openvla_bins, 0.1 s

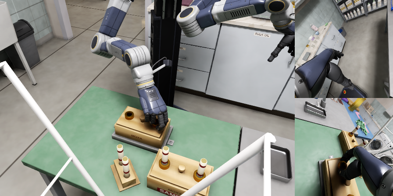R 34 83 795, 0 75 67, 47 59 -66, 26, tips 15 27 124, 24 67 125, 6 69 125, -9 40 61, -21 40 55. L 499 -153 821, -2 77 63, -94 20 -28, 96, tips 15 12 123, 21 -106 124, 4 -106 125, -13 -107 122, -28 -104 102. Base. Camera 682, 1 -75 -66

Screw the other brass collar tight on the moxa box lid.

128 127 128 128 156 153 29 128 128 128 128 128 128 128 128 128 128 128 128 128 128 128 128 128 128 128 128 128 255 128 128 128 128 128 128 128 128 128 128 128 128 128 128 128 128 128 128
